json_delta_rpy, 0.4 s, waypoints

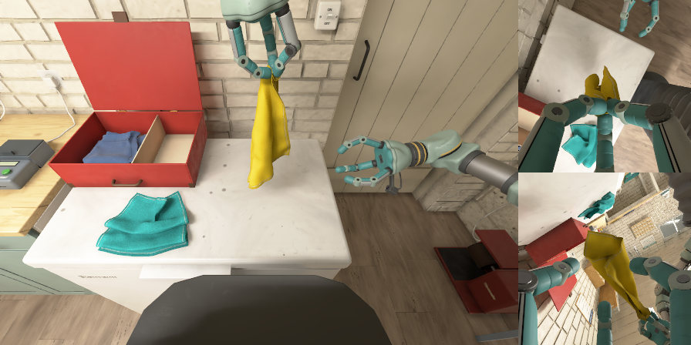R 490 -218 193, -8 98 -18, -51 11 85, 65, tips 0 -41 147, 35 20 147, -35 20 147. L 481 -23 439, 14 -26 -96, -58 -80 13, 1, tips 0 10 143, 8 -1 142, -7 -4 142. Base. Head 0 48. Camera 105 -2 601, 67 0 -75, 0 -100 0

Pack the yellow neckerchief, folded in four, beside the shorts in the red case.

{"right": {"position": {"x": 21.9, "y": 37.0, "z": 24.9}, "rotation": {"roll": 0.9, "pitch": 0.1, "yaw": 6.0}, "grip": 0.44, "thumb": {"thumb_x": 0.0, "thumb_y": 2.5, "thumb_z": -0.5}, "index": {"index_x": -3.0, "index_y": -1.5, "index_z": -0.5}, "middle": {"middle_x": 3.0, "middle_y": -1.5, "middle_z": -0.5}}, "left": {"grip": 0.10, "thumb": {"thumb_x": 0.0, "thumb_y": -18.2, "thumb_z": -11.8}, "index": {"index_x": -22.5, "index_y": 9.3, "index_z": -17.2}, "middle": {"middle_x": 23.3, "middle_y": 13.2, "middle_z": -18.1}}, "base": {"forward": 0.0, "left": 0.1, "turn_left": 0.0}}
